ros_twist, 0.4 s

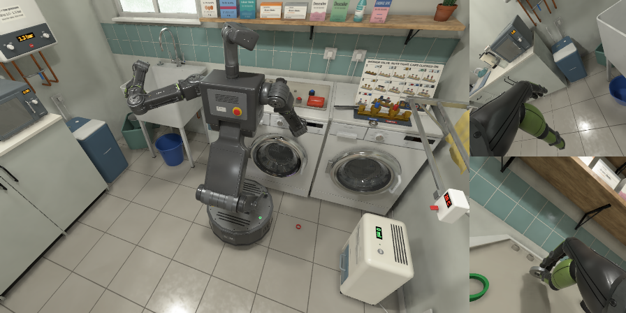R 605 -117 926, 71 8 -70, 70 5 72, 3, tips 14 32 124, 23 49 125, 6 50 126, -10 42 56, -22 41 51. L 76 698 1018, 0 -1 -100, 24 -97 1, 96, tips 15 12 123, 21 -106 124, 4 -106 125, -13 -107 122, -28 -104 102. Base. Camera -944 -394 1700, 67 29 -68, 35 -94 -5

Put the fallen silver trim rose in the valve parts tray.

right_twist: {linear: {x: 0.001, y: 0.001, z: -0.026}, angular: {x: 0.00, y: 0.00, z: 0.00}}
right_gripper: {position: 0.000}
right_thumb: {thumb_x: 0.000, thumb_y: 0.000, thumb_z: 0.000}
right_index: {index_x: 0.000, index_y: 0.000, index_z: 0.000}
right_middle: {middle_x: 0.000, middle_y: 0.000, middle_z: 0.000}
right_ring: {ring_x: 0.000, ring_y: 0.000, ring_z: 0.000}
right_little: {little_x: 0.000, little_y: 0.000, little_z: 0.000}
left_twist: {linear: {x: 0.000, y: 0.000, z: 0.000}, angular: {x: 0.00, y: 0.00, z: 0.00}}
left_gripper: {position: 0.096}
left_thumb: {thumb_x: 0.000, thumb_y: 0.000, thumb_z: 0.000}
left_index: {index_x: 0.000, index_y: 0.000, index_z: 0.000}
left_middle: {middle_x: 0.000, middle_y: 0.000, middle_z: 0.000}
left_ring: {ring_x: 0.000, ring_y: 0.000, ring_z: 0.000}
left_little: {little_x: 0.000, little_y: 0.000, little_z: 0.000}
cmd_vel: {linear: {x: 0.000, y: 0.000}, angular: {z: 0.000}}
